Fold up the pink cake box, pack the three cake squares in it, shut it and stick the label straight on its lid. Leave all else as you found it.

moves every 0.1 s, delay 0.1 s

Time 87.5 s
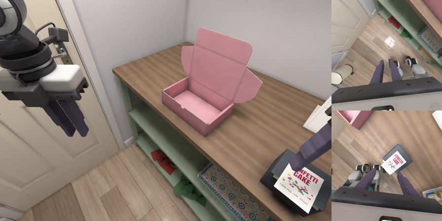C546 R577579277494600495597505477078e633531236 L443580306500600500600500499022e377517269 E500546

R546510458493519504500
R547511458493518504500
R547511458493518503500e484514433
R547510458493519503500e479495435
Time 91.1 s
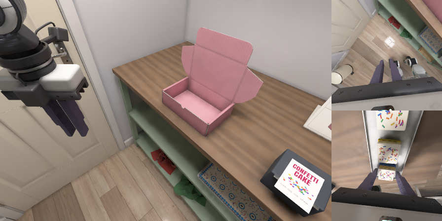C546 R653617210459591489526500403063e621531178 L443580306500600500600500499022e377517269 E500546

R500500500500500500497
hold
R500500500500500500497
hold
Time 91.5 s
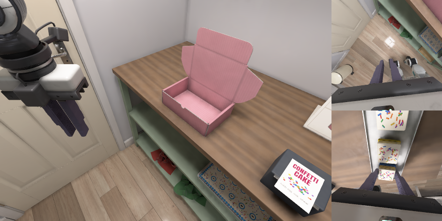C546 R653617210459591489526500403060e621531178 L443580306500600500600500499022e377517269 E500546

R500500500500500500497
hold
R500497500500500500497
R500482500
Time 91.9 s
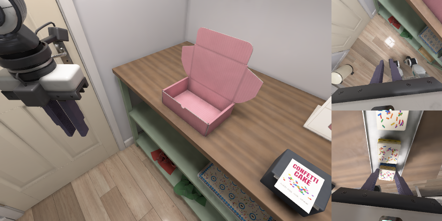C546 R653617210459591489526500403055e621531178 L443580306500600500600500499022e377517269 E500546

R499465500500500500497
R496451503500501500497
R490446509500502500497e492484493
R475461523500505501497
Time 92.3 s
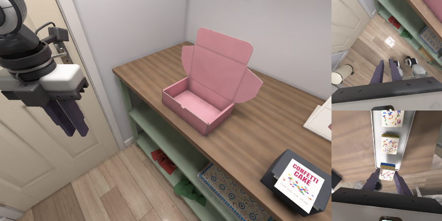C546 R651600211460591489525500403052e619526176 L443580306500600500600500499022e377517269 E500546

R459481536500508501497
R452493542500509501497
R450498544501510501497
R450501545501511501500
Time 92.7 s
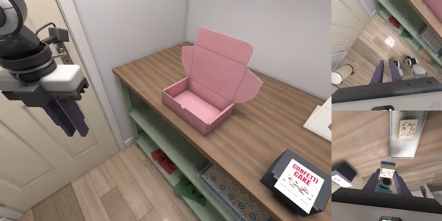C546 R634592226459591494514499401049e615522173 L443580305500600500600500499022e377517269 E500546

R450501544501510501497
R450501545501510501497e507503508
R450501545501510501497e510504512
R450501545501510501497e513503517
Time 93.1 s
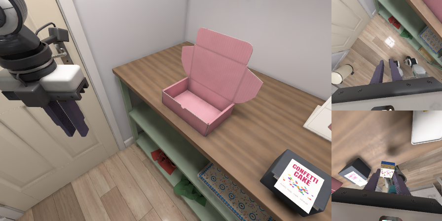C546 R613592246459591500499500400047e616521175 L443580306500600500600500499022e377517269 E500546

R449500545501511502497e516504523
R449500545501511502497
R450501545501510501497
R450501545501510501497
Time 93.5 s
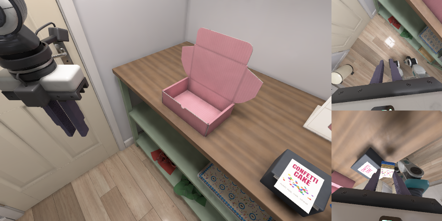C546 R592593265459591506484499401046e623522184 L443580306500600500600500499022e377517269 E500546

R450500545501510501497
R450500545501510501497
R449500545501510501500
R450501546501510501497
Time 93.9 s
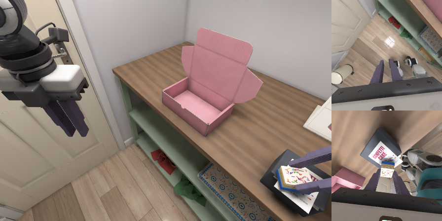C546 R571593284460591512470499405045e632528207 L443580306500600500600500499022e377517269 E500546

R451501546501511501500
R454500549502511501497e489533574
R457499552502510501500e479527573
R462499556501510501497e473521568
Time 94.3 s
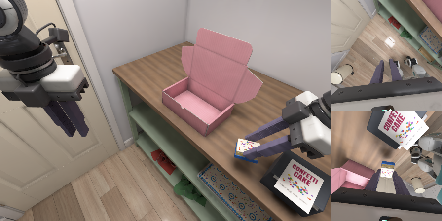C546 R551594305462591518456500410044e633544239 L443581306500600500600500499022e377517269 E500546

R466499558501510500500
R467499558501510500497
R468499558501510500500
R468499559501510500497
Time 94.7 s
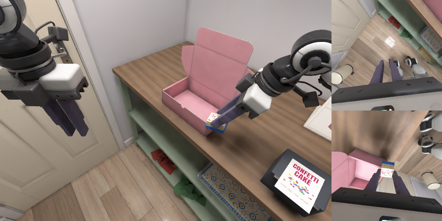C546 R536593329465591523443499418044e619550267 L443580305500600500600500499022e377517269 E500546

R468500559501510500500
R468500559502510500497
R468499559502510500500
R468499559502510500497
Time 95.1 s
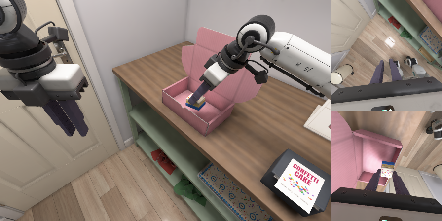C546 R523593355469591528432499427043e600551286 L443580305500600500600500499022e377517269 E500546

R471499554502510500500
R482499534
R494499513502502500497
hold
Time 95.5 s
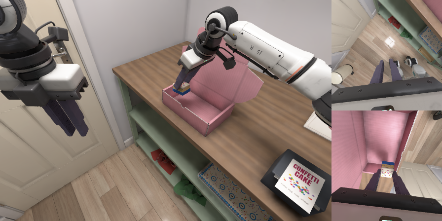C546 R513593373472591531424499435043e580548296 L443580305500600500600500499022e378517269 E500546

hold
R499500500501500500497
hold
R504509505
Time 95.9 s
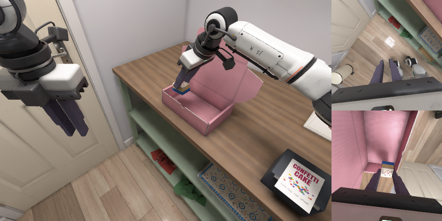C546 R513593373472591532424500435042e580548296 L443580305500600500600500499022e377517269 E500546

R510525513500500500497
R510539513
R505545507
R501539502501500500497
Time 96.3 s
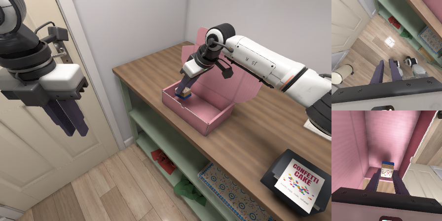C546 R517605377472591532424500435042e579552295 L443580305500600500600500499022e377517269 E500546

R500527500
R500515500500500500530
hold
R501506500
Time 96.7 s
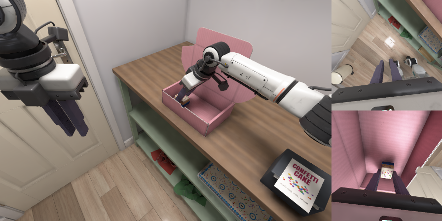C546 R516615378472590533424500435042e579557295 L443580306500600500600500499022e377517270 E500546

hold
hold
hold
R500490500
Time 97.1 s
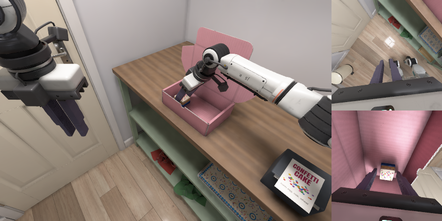C546 R517616377472591532424500435072e578558294 L443580306500600500600500499022e377517269 E500546

R500473500
R497456496
R493446489
R498451476500497499500
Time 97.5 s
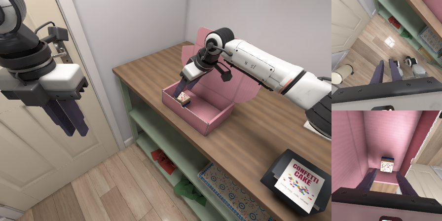C546 R516602376472590532424500435072e579553295 L443580306500600500600500499022e377517269 E500546

R513466459499494499500
R526478447499491499506
R531483444499490498500
R530484443498490498500
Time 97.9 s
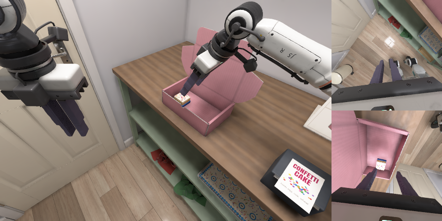C546 R522587358471591530431502428072e593548291 L443580306500600500600500499022e377517269 E500546

R530484443498489498500
R531484443498489498500
R531485443498490498500
R531485443498490498500
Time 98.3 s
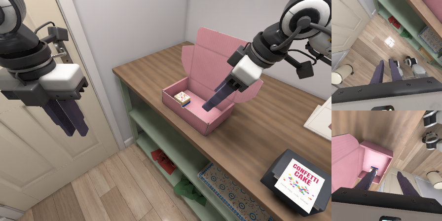C546 R535580333469592526443504418078e611546278 L443580306500600500600500499022e377517269 E500546

R531484443497489498500
R533486444497489498500
R537491446498489498500
R543498450498489498500
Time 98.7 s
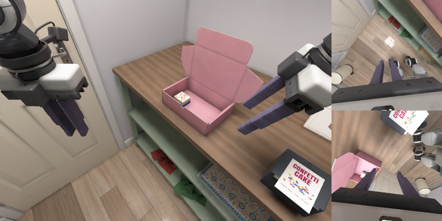C546 R549573308469593520456504410078e625542260 L443580305500600500600500499022e377517269 E500546

R549505456498489498500
R552509460498490498500
R553510461498490498500
R553511461498490498500
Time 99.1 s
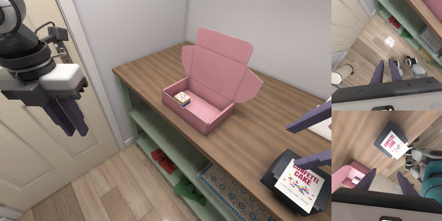C546 R570575289469594514470504405078e634536228 L443580305500600500600500499022e377517269 E500546

R553511462499490498500e488481432
R553510462499489498500e485490442
R554511462499489498500
R554511462499490497500
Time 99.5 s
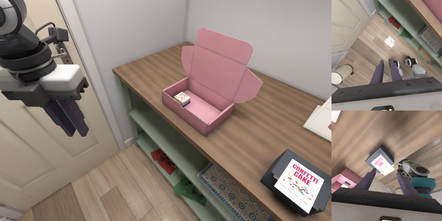C546 R593581272469595508486504401078e630529197 L443580306500600500600500499022e377517269 E500546

R553511462499490497500
R554511462499490497500
R555511462498490497500
R554511463498490497500e492503487
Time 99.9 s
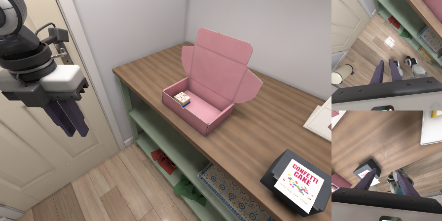C546 R617585255471596504500504400078e622527181 L443581306500600500600500499022e377517269 E500546

R554511463499490497500
R555511462499489497500
R555511462499489496500
R555511463499490496500
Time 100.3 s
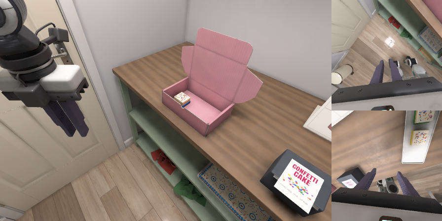C546 R640590238473596499516503401078e618527176 L443581306500600500600500499022e377517269 E500546

R555510463498490497500e505504506
R555511463498490497500
R555511463499490497500
R543508471499492497500
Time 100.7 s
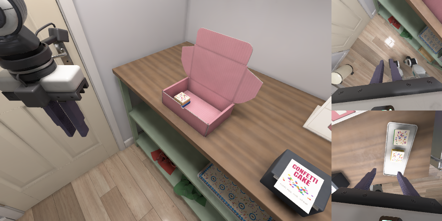C546 R660594223476597495529502404078e620529177 L443581306500600500600500499022e377517269 E500546

R521504487498496497500
hold
R501500502
hold
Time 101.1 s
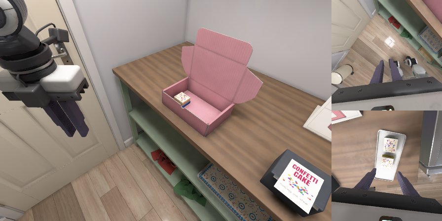C546 R671596216478597492535500407078e622529181 L443581305500600500600500499022e377517269 E500546

hold
hold
R501499500
hold
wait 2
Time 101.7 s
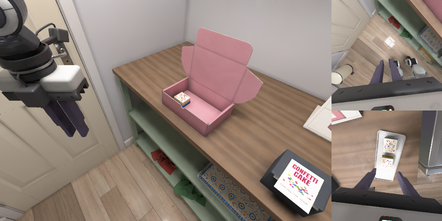C546 R671596216479597492535500406078e622529181 L443581306500600500600500499022e377517269 E500546

R501518501
R501535501
R501539502e503515502
R501533501
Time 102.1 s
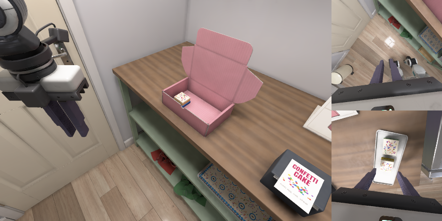C546 R671606216479597492535500406078e623531181 L443581306500600500600500499022e377517269 E500546

R501527500
R500522500500499500497
R500512501
hold
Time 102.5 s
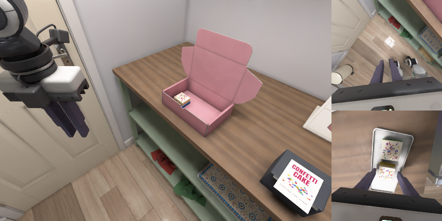C546 R672618216478597491536500407078e624535183 L443581306500600500600500499022e377517269 E500546

R500500499501501499497
R500500499501501500497
R500500500500500500497
R500500501500499500497
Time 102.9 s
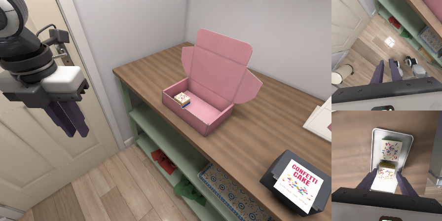C546 R672618216479597493535501406071e624536182 L443581306500600500600500499022e377517269 E500546

R500500500500500500497
R500500500500500500497
R500500500500500500497
R500500500500500500497
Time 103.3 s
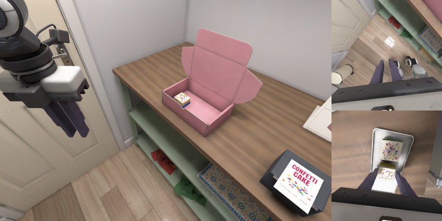C546 R672618216479597492536500407065e624536183 L443581306500600500600500499022e377517269 E500546

R500500500500500500497
R500500500500500500497
R500500500500500500497
R500500500500500500497
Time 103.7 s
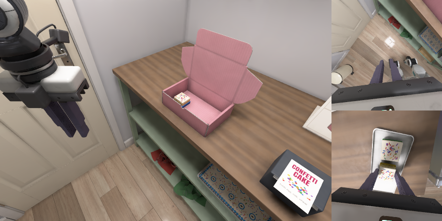C546 R672618216479597492536500407059e624536183 L443581306500600500600500499022e377517269 E500546

R500500500500500500497
R500500500500500500497
hold
R500500500500500500497
R500500500500500500497
R500500500500500500497
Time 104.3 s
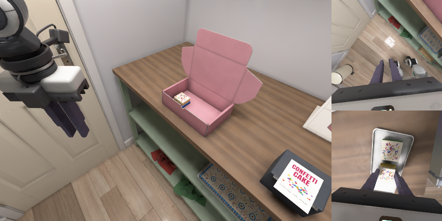C546 R672618216479597492536500407055e624536183 L443581306500600500600500499022e377517269 E500546

R500500500500500500497
R500500500500500500497
R500500500500500500497
R500497500500500500497
R500482500500500500497
R499463500500500500497
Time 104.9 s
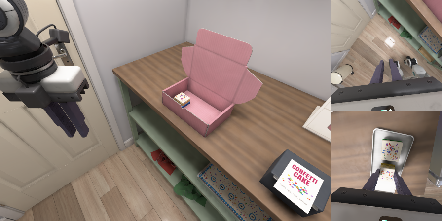C546 R672617216479597492536500407051e624535182 L443581306500600500600500499022e377517269 E500546

R494449504500501500497e495487494
R486445509500503500500e494487493
R469462521500506500497e492489490
R452483532500510501497e491494488
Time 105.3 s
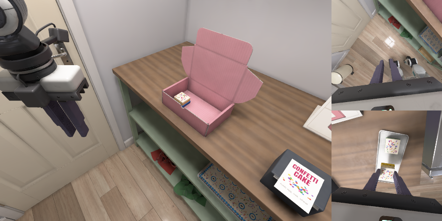C546 R669597218479598493534500406047e621529180 L443580305500600500600500499022e377517269 E500546

R444495537500511501497e493499490
R443499538500511501497e495500493
R443501539500512501497e498501497
R442501539501512502497e502501503
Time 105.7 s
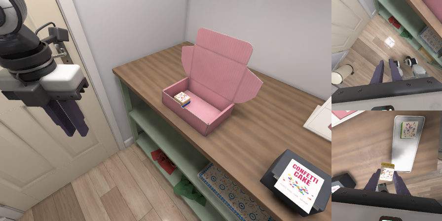C546 R650592231479598495522499402046e618527175 L443580306500600500600500499022e377517269 E500546

R442501539501512502497e505501507
R443501539501512501497e508501511
R442501540501512501500e512502517
R442501540501511501497e516502525
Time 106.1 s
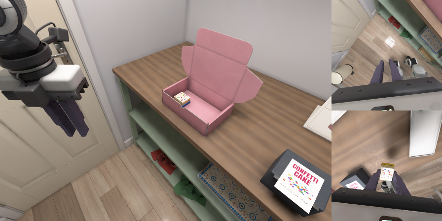C546 R623592250479598499502499400045e620527178 L443580306500600500600500499022e377517269 E500546

R443501539501511501500e518502532
R443501539501512502497e520507539
R442501539501512502500
R442501539501512501497
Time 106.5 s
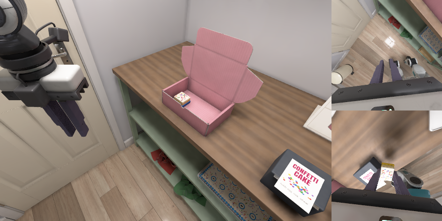C546 R598593267479598503485500401044e628529192 L443580305500600500600500499022e378517269 E500546

R442501539500512501500
R442500540500511501500
R443500541501511501497
R445501542501512501500
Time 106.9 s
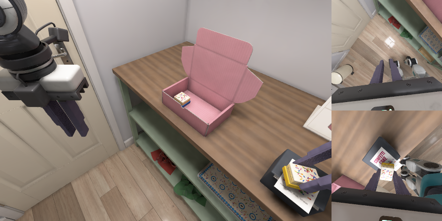C546 R574593284480598506468499405044e635536222 L443580306500600500600500499022e377517269 E500546

R451500547501512501500e479518577
R458500553501511501500
R464499558501511501500
R468500560501512500500
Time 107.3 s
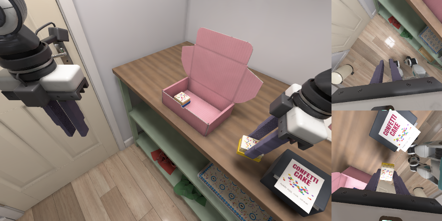C546 R553593305481598510452499412044e626544257 L443580305500600500600500499022e377517269 E500546

R469500561502512500500
R469500561502511500500
R470499562501511500500
R470499562501511500500
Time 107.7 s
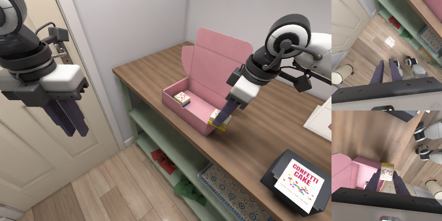C546 R539593331483598513438499422044e609547279 L443580306500600500600500499022e377517269 E500546

R470499561502512500500
R472500557502511500500
R483500536502506500500
R496499513502502500500
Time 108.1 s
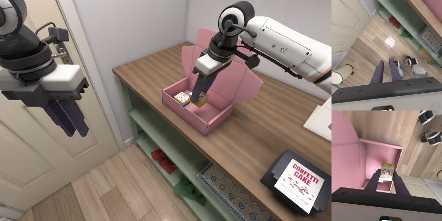C546 R526593357485598515425499434044e586544294 L443580305500600500600500499022e378517269 E500546

R502499503
hold
R501503501
R508517504501500500500
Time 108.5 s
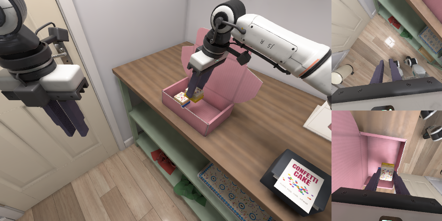C546 R525593360486598516424500435044e584544295 L443580306500600500600500499022e377517269 E500546

R514534507
R511543505
R504543502
R500533500
